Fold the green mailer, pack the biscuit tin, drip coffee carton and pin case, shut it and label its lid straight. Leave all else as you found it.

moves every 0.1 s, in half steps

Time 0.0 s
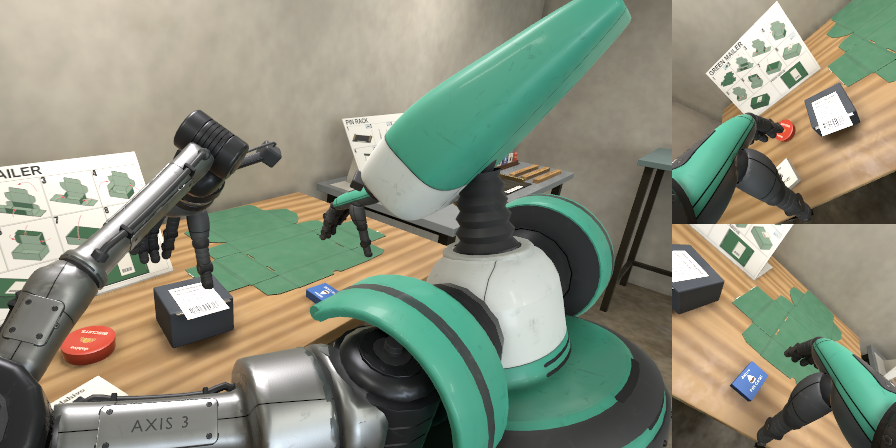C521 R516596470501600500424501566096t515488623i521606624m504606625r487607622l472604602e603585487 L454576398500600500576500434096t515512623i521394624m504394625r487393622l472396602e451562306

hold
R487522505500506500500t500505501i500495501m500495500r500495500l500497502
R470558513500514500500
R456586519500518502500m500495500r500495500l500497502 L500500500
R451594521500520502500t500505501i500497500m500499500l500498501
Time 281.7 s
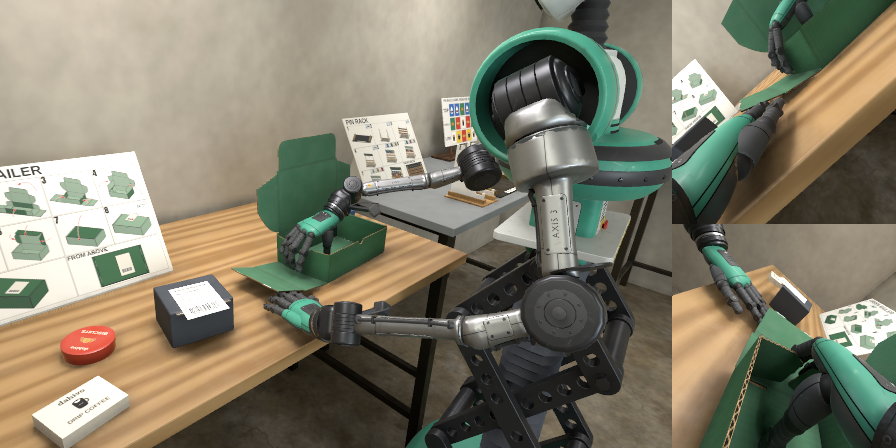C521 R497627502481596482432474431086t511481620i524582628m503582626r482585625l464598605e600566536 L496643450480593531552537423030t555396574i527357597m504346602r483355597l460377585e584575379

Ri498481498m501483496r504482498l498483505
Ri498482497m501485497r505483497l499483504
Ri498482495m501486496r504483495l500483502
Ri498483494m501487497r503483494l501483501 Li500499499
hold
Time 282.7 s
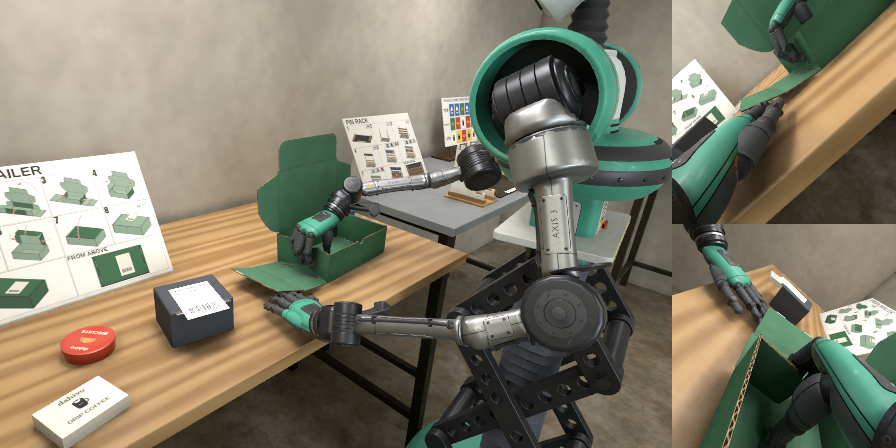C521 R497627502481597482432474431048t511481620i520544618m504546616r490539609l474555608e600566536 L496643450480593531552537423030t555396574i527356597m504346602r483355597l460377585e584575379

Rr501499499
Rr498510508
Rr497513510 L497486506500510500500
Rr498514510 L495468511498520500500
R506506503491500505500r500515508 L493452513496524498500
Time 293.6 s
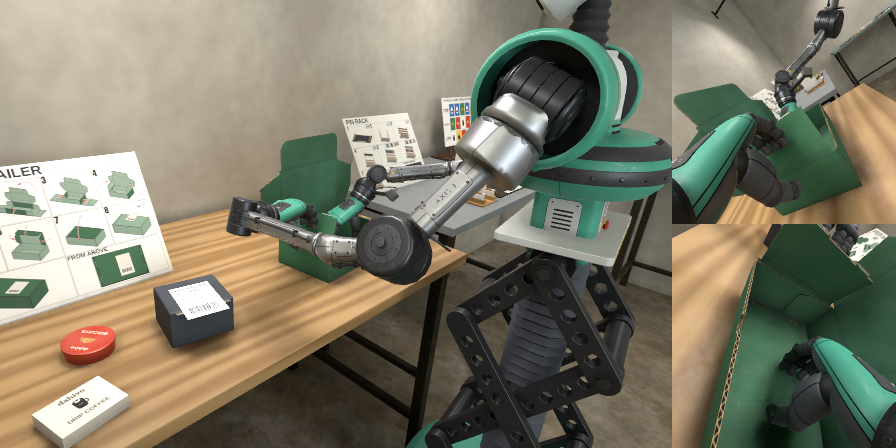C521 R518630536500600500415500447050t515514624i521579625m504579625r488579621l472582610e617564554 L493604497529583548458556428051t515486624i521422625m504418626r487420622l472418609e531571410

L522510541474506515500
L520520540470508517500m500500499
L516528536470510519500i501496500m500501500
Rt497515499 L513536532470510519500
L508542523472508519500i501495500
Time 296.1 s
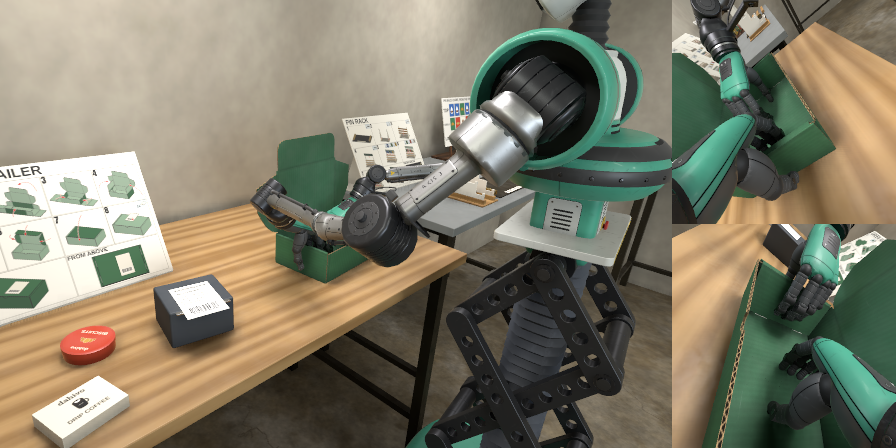C521 R517630536498600500416498447046t515518624i521579625m504579625r488579621l472582610e617564554 L494624502505600504441506420039t515474624i521419625m504420626r487421622l473427609e526567420

L488502499500500500500t500497500
Rt500495501 L488500499t500497500r500501499
L490500499t499497500
Rt500494500 L490500499t499497500
L490502499502500498500t500497500l499500500
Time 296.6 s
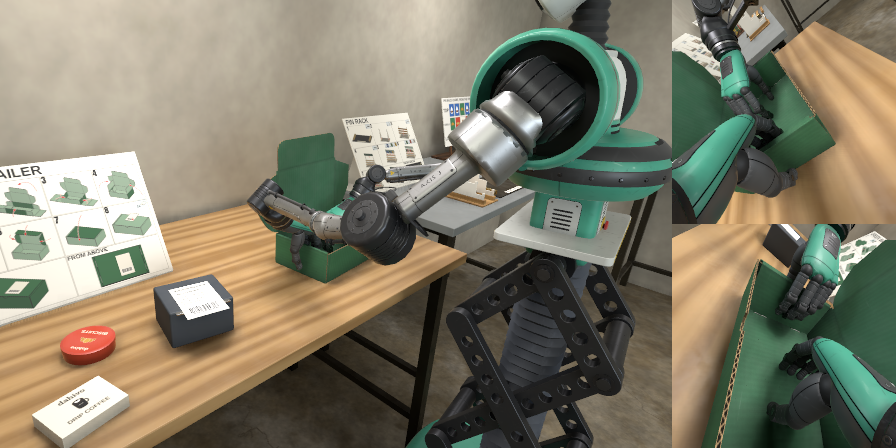C521 R517630536498600500416498446047t515517624i521579625m504579625r488579621l472582610e617564554 L492624501504600504440506420035t515469624i521419625m504420626r487421621l473426609e526566420

Rt501493500 L490500499t500497500
L492500499
Rt501493501 Lt500497500
Rt501493501 Lt500497500r500500501l500501500
Rt501492501 Lt500497500l500501500
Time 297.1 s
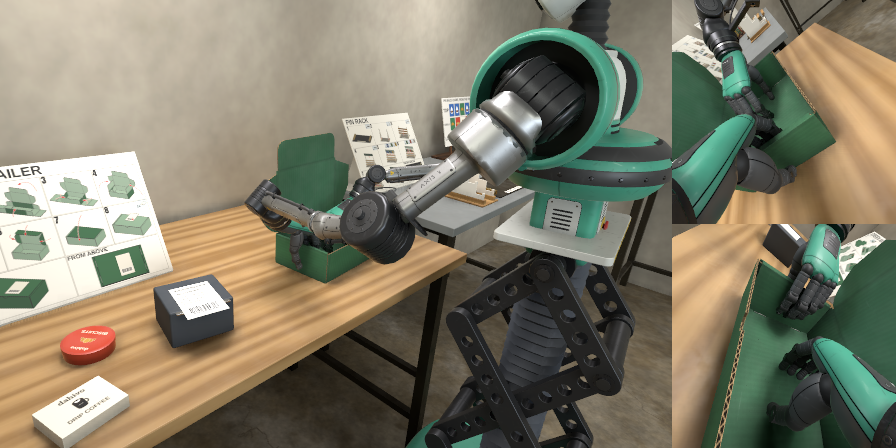C521 R517630536498600499416498446047t515516624i521579625m504579625r488579621l472582610e617564554 L491624501505600505440507420031t515465624i521419625m504419626r487420622l473425609e526566421

Lt500497500l500501500
Rt501491501 Lt500497500r500501500l499500500
Lt500497500
Rt501491501 Lt500497500
Lt500497500
Rt501491501 Lt500497500
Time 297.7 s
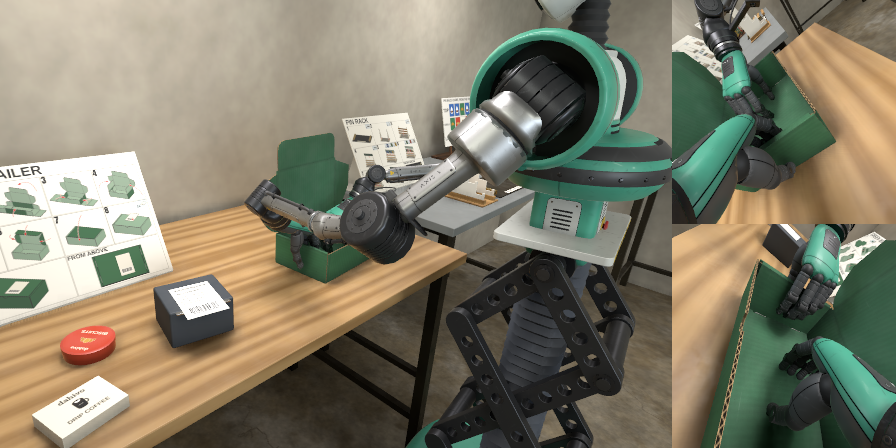C521 R516630536498600499416498446048t515516624i521579625m504579625r488579621l472582610e617564554 L491624501505600505440507420027t515461625i521419625m504419626r487420622l473424609e525566421

Rt501490501 Lt500497500
Lt500500499l500499500
Lt500497498i500503500m500503499r500501499
Lt501490496i500507500m500505499r500502499
Rt501489500 L496500500t502482492i500512499m500507498r500503499l500501500
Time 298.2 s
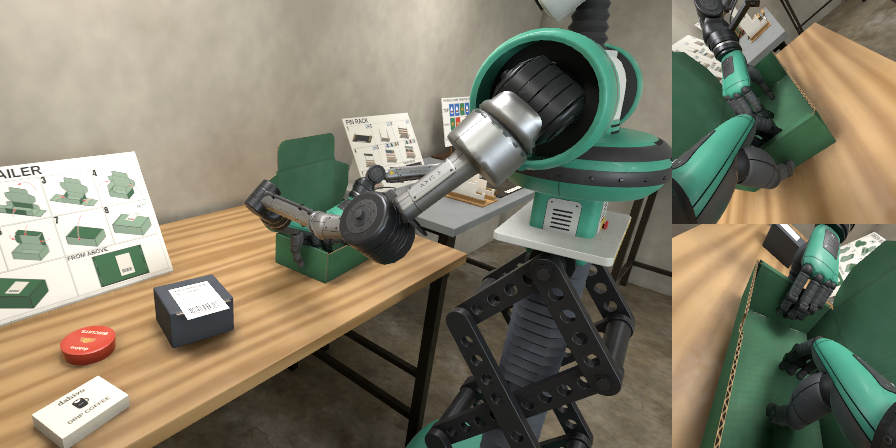C521 R516630536498600499416498446048t515516625i521579625m504579625r488579621l472582610e617564554 L491624501505600505440507420023t516457623i521420625m504420626r487420622l473423609e525566421

Lt502479490i499514498m500508498r500504500
L496500500m500508498
L496500502t502482491r500504500
hold
L496500500r500504499
Rt502489500
L494500499
Rt502488501
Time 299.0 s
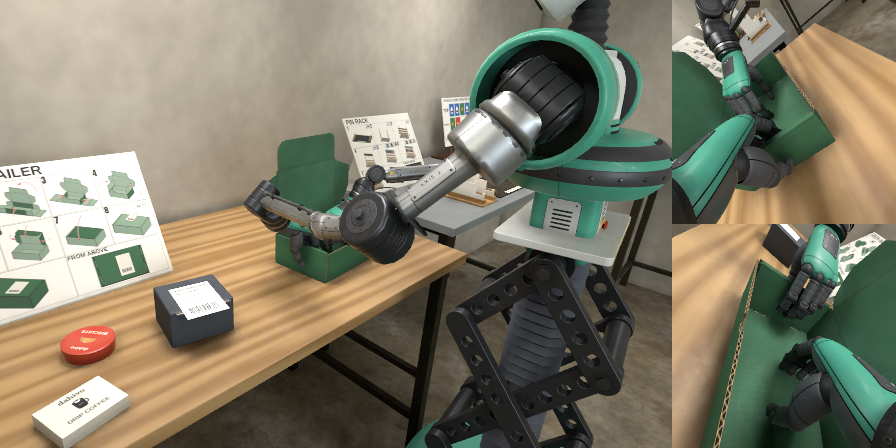C521 R516630536498600499416498446049t515515624i521579625m504579625r488579621l472582610e617564554 L491624501505600506440508420019t516455622i521421625m504421625r487421621l473424609e525566420

hold
L494500499
hold
Rt501487500
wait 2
L494498497t502479490i500515498m500509499
R510522503 Lt503478489i500516497m500509498r501505500
L492498497
Rt501487500 L492496497
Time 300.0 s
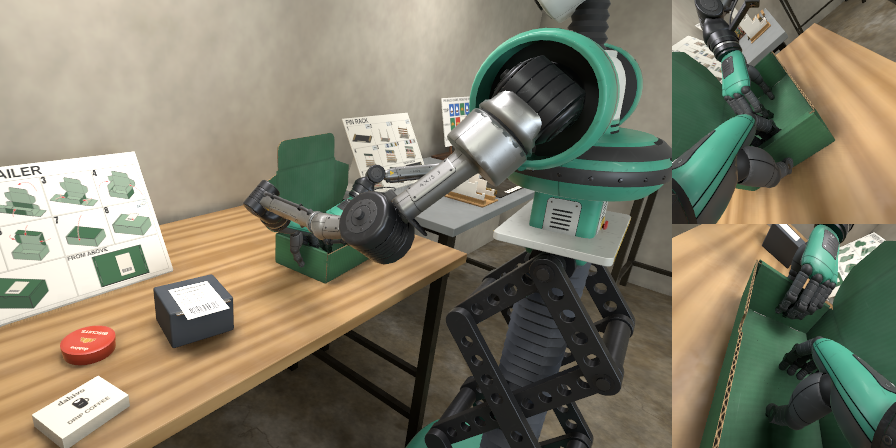C521 R516630536498600499416498446049t515515625i521579625m504579625r488579621l472582610e617564554 L491624501505600506440508420019t516454622i521421625m504421625r488421622l473424609e525566420

hold
L492494495
Rt501486499
hold
L490492495
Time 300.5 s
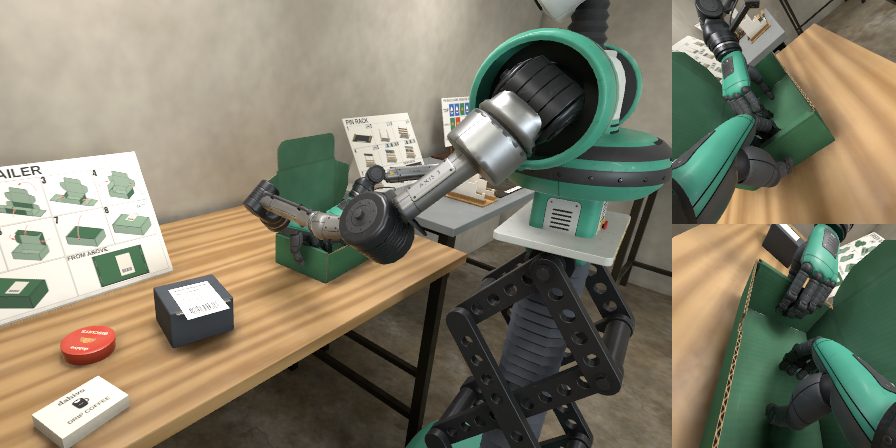C521 R516630536498600499416498446049t516515624i521579625m504579625r488579621l472582610e617564554 L491624500505600505440508421018t516454622i521421625m504420625r488421622l473424609e525566420

Rt501486500
Lt502480490m500510498r500506499l500501500
L492494497
Rt500488500
hold
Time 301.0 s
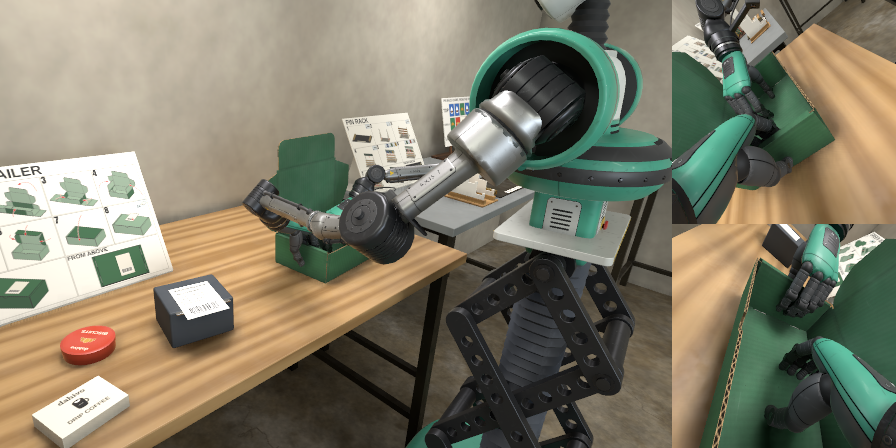C521 R516630536498600499416498446052t516512624i521579625m504579625r488579621l472582610e617564554 L491624500505600505440507420017t516453622i521422625m504421625r488422622l473424609e525566420

Rt499490500
Rt499490501 Li499516497l500502500
Rt499491501
Rt499492501 Lm500509498
Rt499492500 Lr500505499
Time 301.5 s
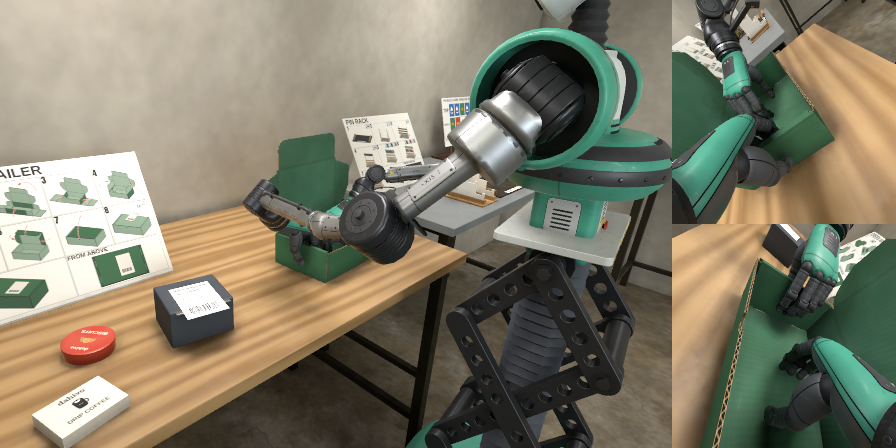C521 R516629536498600499416498446052t516512625i521579625m504579625r488579621l472582610e617564554 L491624500505600505440507420016t516453622i521422625m504422625r488423622l473425609e525566420

Rt499493500
hold
Rt499494500
hold
Rt498495500
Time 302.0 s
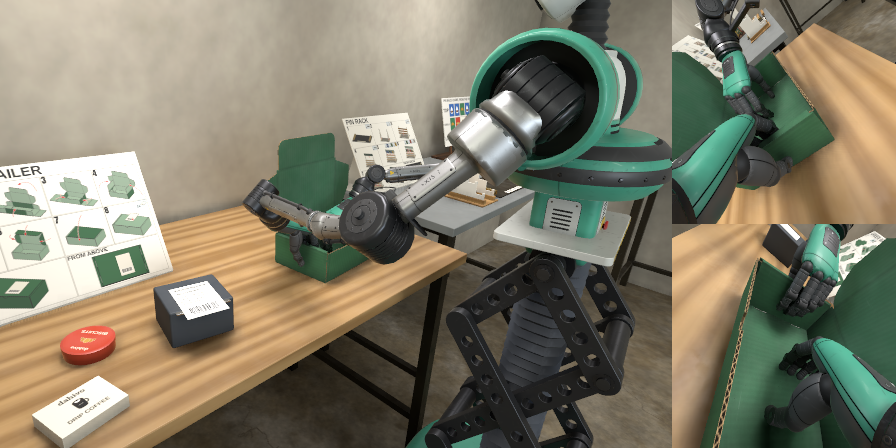C521 R516630536498600499416498447052t516512624i521579625m504579625r488579621l472582610e617564554 L491624500505600505440507420015t516453622i521423625m504423625r487423621l473425609e525566420

Rt498495501
Lt503478488i500517497m500509498r500505499
Rt498495501 Lt504471483i500521496m500512497r500506499l500502500
Rt498496500 L494496499498498502500t504470482i499522495
Rt498496500 Lm500512497r500506499l500503500
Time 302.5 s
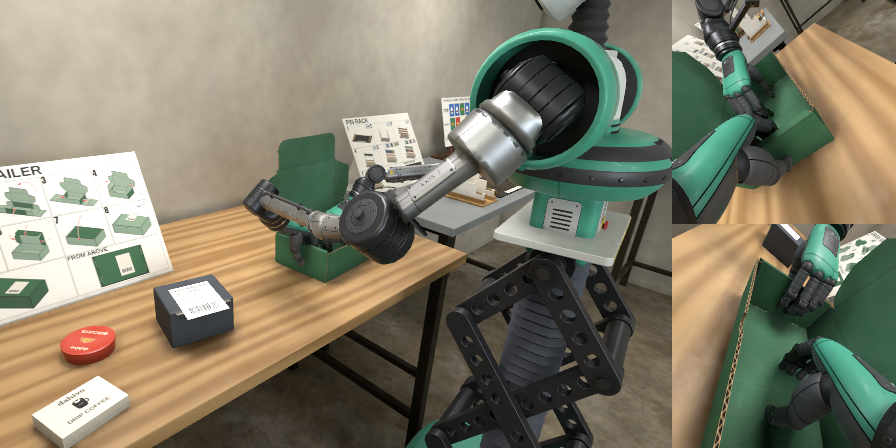C521 R516629536498600499416498447051t516513625i521579625m504579625r488579621l472582610e617564554 L490624500505600505440507420011t516451622i521426625m504425625r487425621l473426609e525566420

Lt504470482i499521495m500511497r500506499l500503500
L496496504t504471483i500519495m500509498
Rt499498500 Lt504473484m500509498l500502500
L498498504i499520494r501504500
Rt499499500 L500498502500500502500
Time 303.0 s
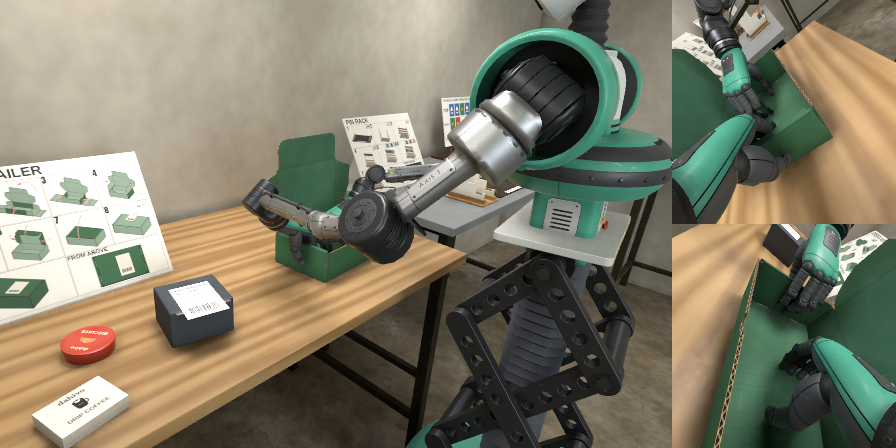C521 R516630536499600500416499447052t515512624i521579625m504579625r488579621l472582610e617564554 L490624499504600504440506420003t516447621i521429625m504429624r487428621l473427609e525566420

Lt504472482m501510497l500502500
Rt499499501
Rt499500501 Lr500505499l500502500
hold
Lt504474485i500518495m500509497
Rt499500500 L498500504t503481490i500514497m500506498r500503499
L498502504t502488495i500509498m500504499r500502500l500501500
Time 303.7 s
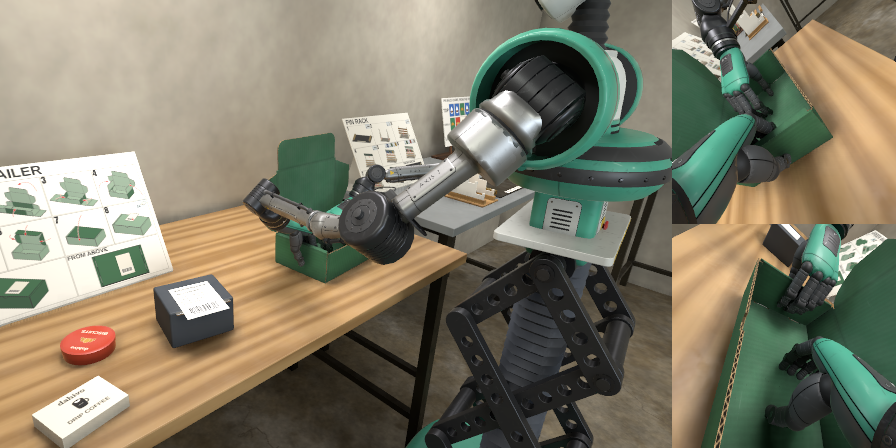C521 R517630536499600500415499447051t515513625i521579625m504579625r488579621l472582610e617564554 L490624499503600504440505420004t515448622i521430625m504429625r488429621l472428609e525566420

Rt499500500 L498502502t501492497i500507499m500503499
L500504502t500494497i500505498m500502499r500501500
Rt499500501 L498508502t500495498i500504499m500501499
Rt499501501 L498510502t500496498i500503499
Lt500497499i500502500l501500500
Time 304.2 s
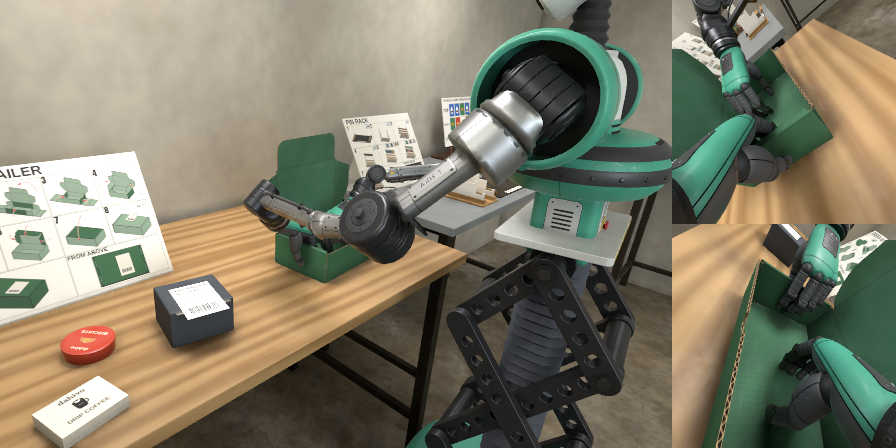C521 R517630536499600500416499447050t515514625i521579625m504579625r488579621l472582610e617564554 L490624500503600504440506420006t516450622i521430625m504429624r487429621l473429609e525566420

Lm500501500
Li500502500
Li500501500m499500500l499500500
Rt500501500 Lr500500499
R504512500
